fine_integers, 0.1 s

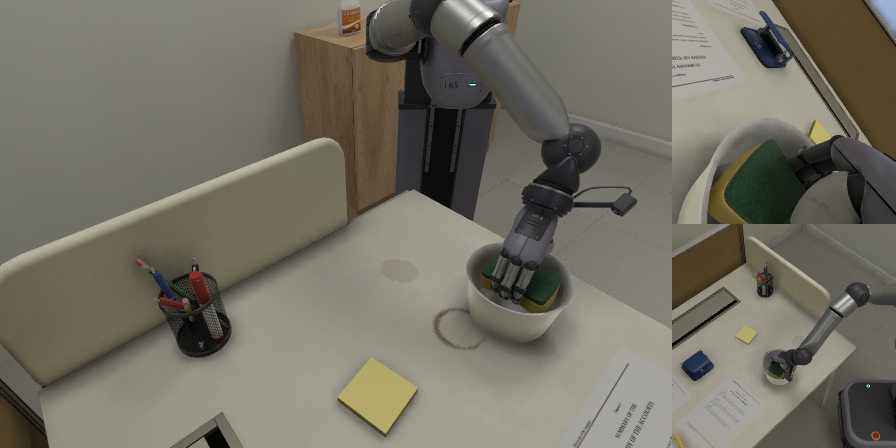R 597 45 814, 1 0 -100, 82 -58 0, 42, tips 13 7 105, 17 62 106, 3 61 106, -11 60 103. Camera 1034 -151 1262, -78 -13 -61, -12 99 -5
59732,4452,81377,27891,14416,79,4199,1311,719,10475,1743,6248,10573,339,6108,10594,-1096,5979,10266

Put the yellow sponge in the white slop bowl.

59708,4429,78193,27877,14415,68,3178,1218,1259,10471,1743,6648,10573,339,6708,10594,-1096,6679,10166
